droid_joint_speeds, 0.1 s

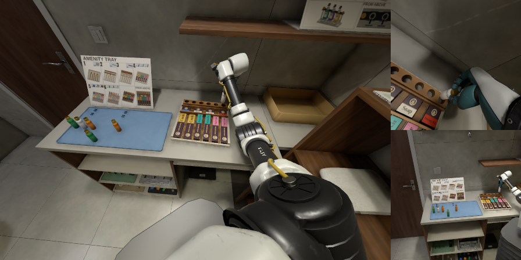R joints 45 37 77 14 -88 25, 564 -556 153, 0 0 -100, 78 -63 0, 12, tips 15 33 125, 21 60 124, 3 59 123, -10 40 66, -22 39 59. Torso joints 332. Base. Head -32 47. Camera 86 -46 579, 55 -36 -76, -52 -85 2

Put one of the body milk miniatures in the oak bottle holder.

[0.01, -0.01, -0.01, -0.01, 0.00, 0.00, 1.00, 0.000, 0.000, 0.000, 0.000, 0.000, 0.000, 0.000, 0.000, 0.000, 0.000, 0.000, 0.000, 0.000, 0.000, 0.000, 0.000, 0.000, 0.000, 0.00, 0.00, 0.00]
